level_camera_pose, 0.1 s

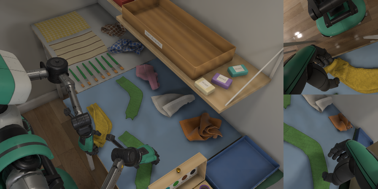R 15 1008 531, 0 100 0, 75 0 66, 42, tips 15 18 124, 21 75 125, 4 76 125, -13 76 122, -27 78 109. L -197 1056 665, 44 74 51, 49 -67 55, 45, tips 15 -17 124, 21 -76 126, 4 -77 125, -12 -78 122, -28 -79 109. Base. Camera 1092, 1 75 67, 100 -1 0
R504752383500600500575500566042t500500500i500500500m500500500r500500500l500500500 L451764416544574551549433555045t500500500i500500500m500500500r500500500l500500500 B500500500

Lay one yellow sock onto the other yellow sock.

R504752383500600500575500566043t500501500i500501500 L451764416542575550548434558044t500499500m500501500l500501500
